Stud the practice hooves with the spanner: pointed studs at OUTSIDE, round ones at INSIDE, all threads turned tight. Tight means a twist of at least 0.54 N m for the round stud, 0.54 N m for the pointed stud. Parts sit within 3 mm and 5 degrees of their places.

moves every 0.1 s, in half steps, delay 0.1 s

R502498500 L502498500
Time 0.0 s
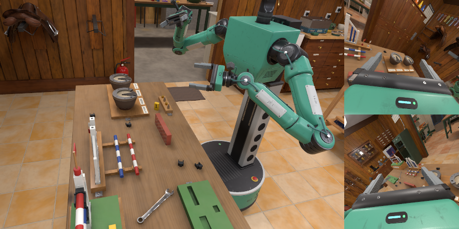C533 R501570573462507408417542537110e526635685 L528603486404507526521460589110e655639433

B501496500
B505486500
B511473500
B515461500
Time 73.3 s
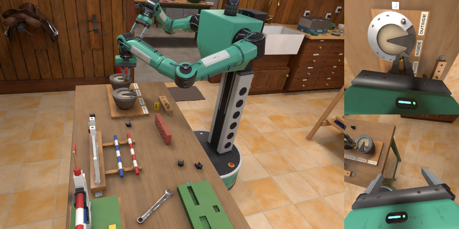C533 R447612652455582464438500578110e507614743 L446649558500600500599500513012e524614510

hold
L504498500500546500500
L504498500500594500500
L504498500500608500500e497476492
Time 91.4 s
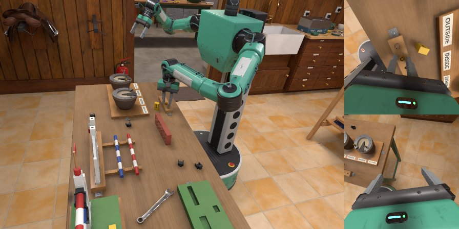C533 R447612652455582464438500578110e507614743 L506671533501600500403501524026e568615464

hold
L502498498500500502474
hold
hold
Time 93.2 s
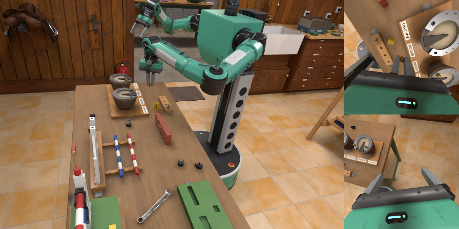C533 R447612652455582464438500578110e507614743 L476642534501600500403501524012e545599476

L401496501
L420512499500500502500
L444522498
L472522497e484502520
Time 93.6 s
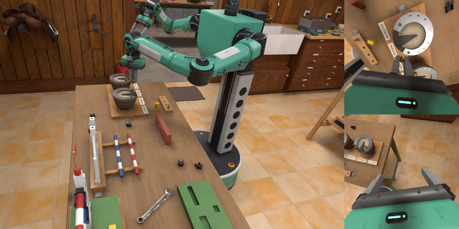C533 R447612652455582464438500578110e507614743 L456642534501600500403501524012e534598486

L492518499
L500510500
hold
L504500498
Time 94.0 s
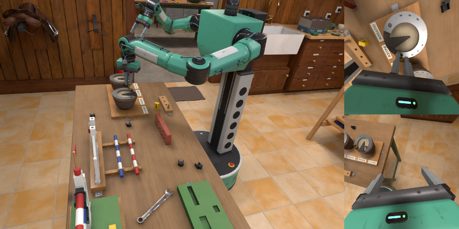C533 R448611652455582464438500578110e507614743 L453646534500600500403500524012e534598487

hold
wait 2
L502500500
L504504498
L504508498
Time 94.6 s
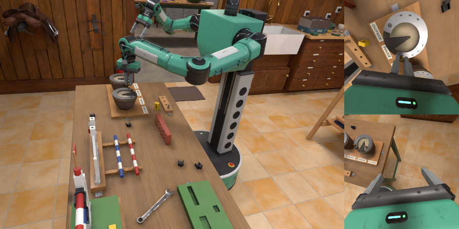C533 R447612652455582464438500578110e507614743 L453646534500600500403500524012e534599487

L504508498
L504508500
L502508500
L502510498
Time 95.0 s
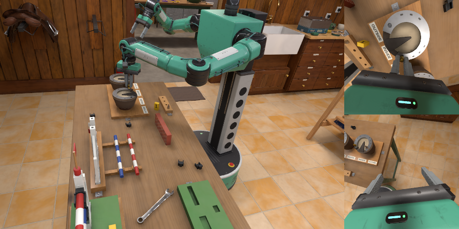C533 R447612652455582464438500578110e507614743 L453649534500600500403500524012e534600487

L502510498
L504506498
L504498498
hold
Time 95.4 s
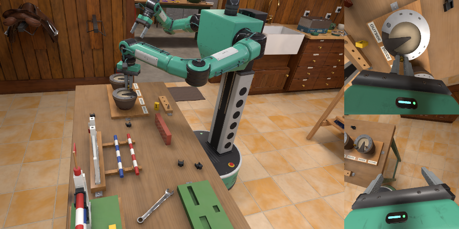C533 R448612652455582464438500578110e507614743 L453650534500600500403500524012e534600487

hold
hold
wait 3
L504500498502508500500
L504500498500546500500
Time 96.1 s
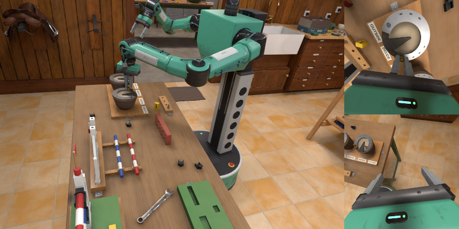C533 R447612652455582464438500578110e507614743 L453650534500600500403500525012e534600487

L506500499500588500500
L506500499500606500500
L506500499498608500500
L506500499498610500500e496486502
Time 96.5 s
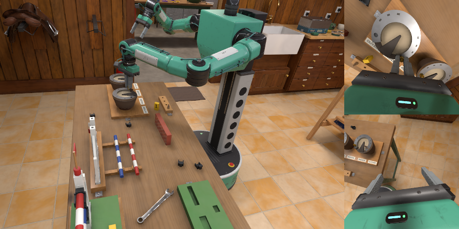C533 R447612652455582464438500578110e507614743 L453650534500600501438499578012e534599486

L506500499498610500500
L506498499498610500500
L506496499500602498500
L506494499500566498500
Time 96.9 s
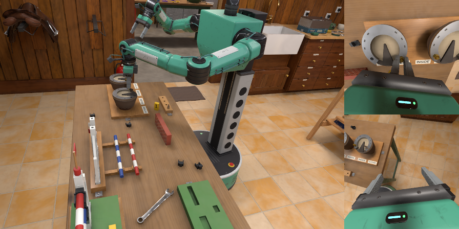C533 R447612652455582464438500578110e507614743 L453650534500600500515500599012e534597486

L506494499500530500500
hold
hold
L504498498
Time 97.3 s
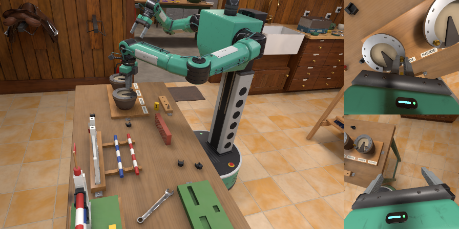C533 R447612652455582464438500578110e507614743 L453650534500600501536499593012e534597486

hold
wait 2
L502498498
hold
hold
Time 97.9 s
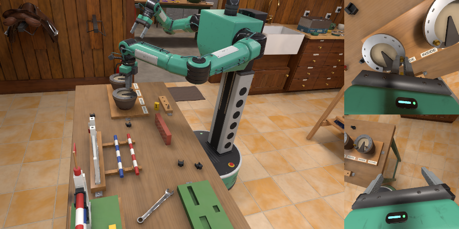C533 R448612652455582464438500578110e507614743 L453650534500600501536499593012e534597486

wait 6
L502498498500500500510
L504496498500500500509
hold
hold
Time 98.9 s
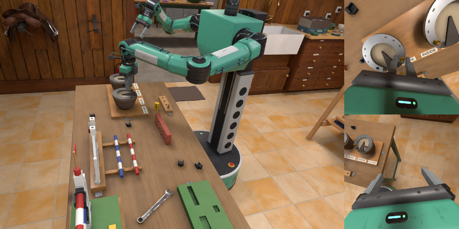C533 R447612652455582464438500578110e507614743 L453649534500600501536499593021e534597486

L504496500498498500500
L504498500498494500500
L504498500500474500500
L504498498502432500500
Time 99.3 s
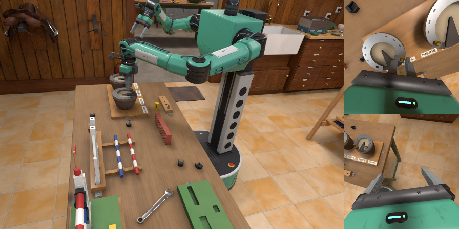C533 R447612652455582464438500578110e507614743 L454649534500600500527500596021e534597486

L502498498502402500500
L502498498500392500500e497510506
L502498500500392500500
L502498500500392500500e500508504
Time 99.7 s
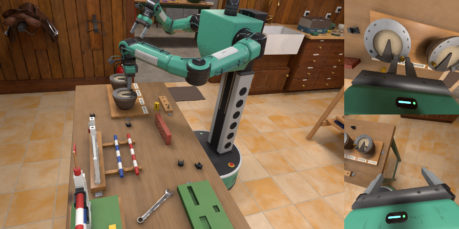C533 R447612652455582464438500578110e507614743 L453649534500600501451500587021e534599487

L504498498500392500500
L504498498500392500500
L504500498500390500500e497510506
L502498500500392500500
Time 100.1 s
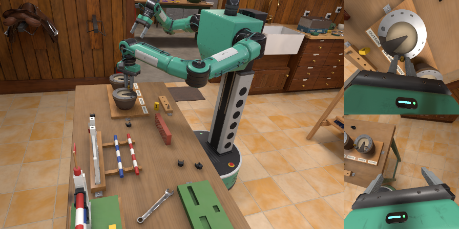C533 R447612652455582464438500578110e507614743 L454649534500600500402500522021e534602487

L502498500500392500500
L502498498502392500500
L502498498502390500500e500510504
L504500498500390500500
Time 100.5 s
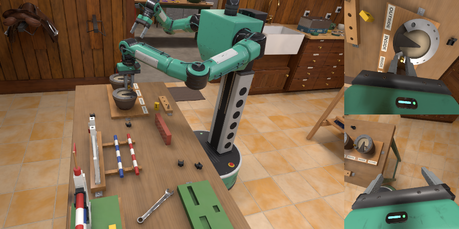C533 R447612652455582464438500578110e507614743 L453649534500600501418501442021e535605488

L504498498500392500500
L502498500500392500500
L502498500500392500500e497512510
L504498498502392500500
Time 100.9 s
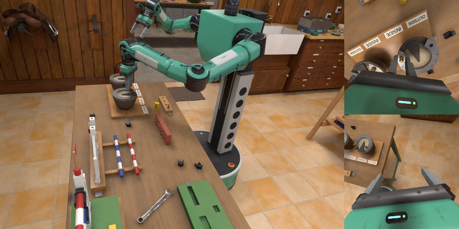C533 R447612652455582464438500578110e507614743 L453649534500600500488500401021e534608489

L504498498502392500500
L502500498500390500500
L502498500500392500500e497514510
L504498500500392500500
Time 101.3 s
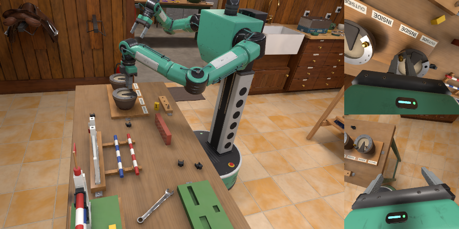C533 R447612652455582464438500578110e507614743 L453649534500600500565500424021e535612491

L504498498500392500500
L502498498502392500500e498498502
L502498498502404500500
L504498498500428500500e498498502
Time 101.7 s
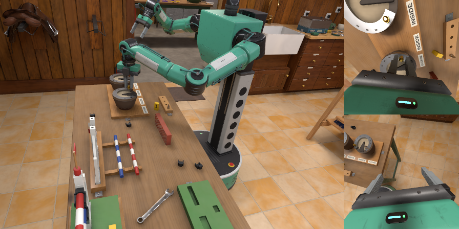C533 R447611652455582464438500578110e507614743 L453649533500600501600500494021e535613491

L504500500500454500500
L502496498500480500500
hold
hold
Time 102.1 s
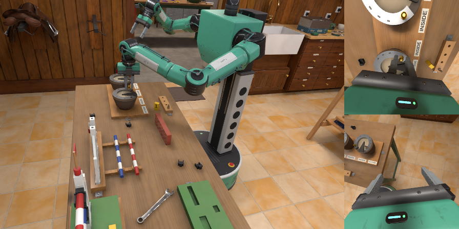C533 R447612652455582464438500578110e507614743 L454649534501600500599499515021e535613492

L502498500500500502479
hold
hold
hold
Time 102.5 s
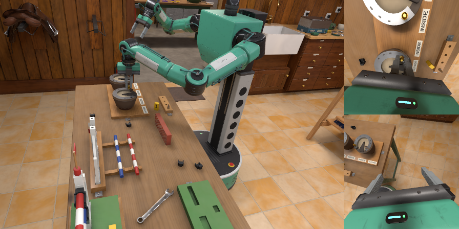C533 R447612652455582464438500578110e507614743 L453649534500600500599500515012e535613491

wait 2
L504498500500546500500
L504498500500594500500
L504498500500610500500
L506498501498610500500
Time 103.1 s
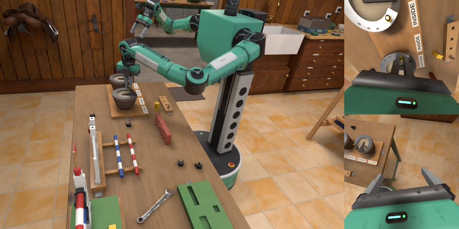C533 R447612652455582464438500578110e507614743 L453649534500600501592500461012e535611490

L506498501498610500500e497476494
L506498501500610498500
L506498499500610498500
L508498499498610500500
